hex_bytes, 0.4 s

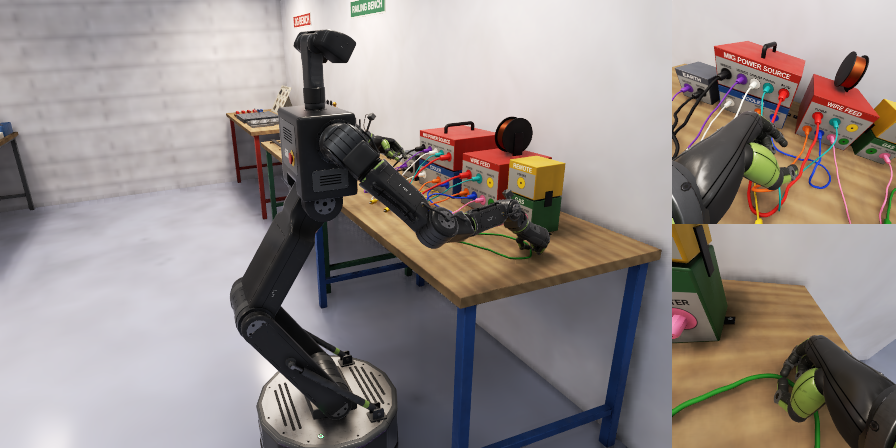R 599 653 1453, 7 90 44, 99 0 -16, 0, tips 18 36 107, 19 51 108, 7 45 62, -10 43 56, -22 42 51. L 242 440 1947, 60 62 -50, -64 1 -77, 18, tips 15 -23 124, 15 -70 126, 6 -43 74, -10 -40 66, -21 -39 60. Base. Camera 1457, -2 34 94, 100 5 0

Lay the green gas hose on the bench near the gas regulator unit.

7638097B9800800800FFF800800800800800800800800800800800800800800800800800800800800800CF0800800800800800800800800800800800800800800800800800800
